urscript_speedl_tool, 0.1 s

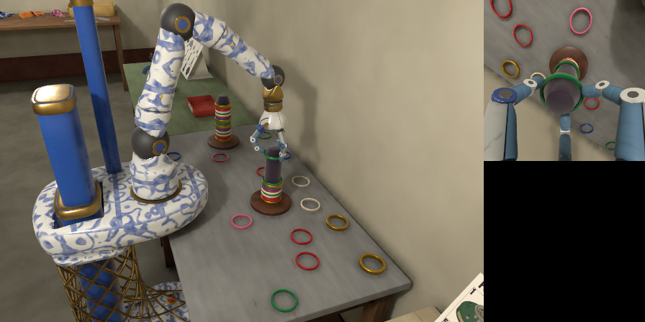R 116 624 1087, 6 99 -9, -49 11 86, 62, tips 0 -46 149, 30 20 134, -29 19 133. Base. Camera 837, 1 52 85, 100 -2 0

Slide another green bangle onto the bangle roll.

speedl(in_tool([0.000, 0.015, 0.127, 0.00, 0.00, 0.00]), a=5)
rq_move(171)
set_thumb([0.000, 0.000, 0.000])
set_index([0.000, 0.000, 0.000])
set_middle([0.000, 0.000, 0.000])
set_base([0.000, 0.000, 0.00])
